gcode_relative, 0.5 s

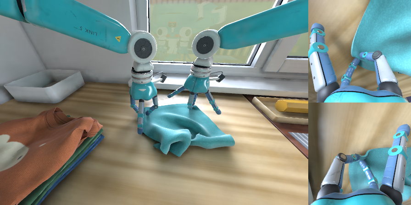R 508 -144 12, 0 1 -100, -84 54 1, 5, tips 0 -10 121, 93 0 111, 0 9 121, -95 0 110. L 466 35 11, 0 0 -100, -6 -100 0, 3, tips 0 9 120, 91 0 113, 0 -7 120, -90 0 113. Base. Head 0 35. Camera 165 0 268, 82 0 -57, 0 -100 0

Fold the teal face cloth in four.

T1 G91 G1 X0.7 Y-0.3 Z0.3 A0.0 B0.0 C0.0 S0.0
T1 M100 (thumb) 0.0 10.5 -5.9
T1 M100 (index) -9.9 0.0 8.1
T1 M100 (middle) 0.0 -14.6 -9.9
T1 M100 (ring) 9.0 0.0 7.2
T2 G91 G1 X0.0 Y0.5 Z0.2 A0.0 B0.0 C0.0 S0.0
T2 M100 (thumb) 0.0 -2.7 -1.6
T2 M100 (index) -7.9 0.0 5.0
T2 M100 (middle) 0.0 4.4 -3.1
T2 M100 (ring) 8.2 0.0 4.7
